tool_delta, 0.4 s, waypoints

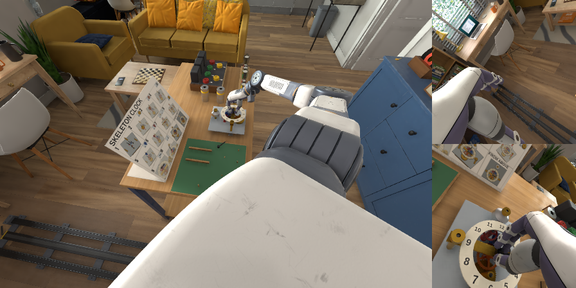R 94 632 663, 0 100 -1, -94 0 34, 6, tips 15 34 125, 24 55 126, 7 55 125, -10 43 58, -22 41 52. L -477 244 113, 0 100 0, 78 0 -62, 96, tips 15 12 123, 21 -106 124, 4 -106 125, -13 -107 122, -28 -104 102. Base. Head -52 55. Camera 737, 0 82 57, 100 0 0

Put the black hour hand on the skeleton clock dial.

R500500499500500500516t500494500i500510500m500510500r500500502l500500502 L500500500 B500500500
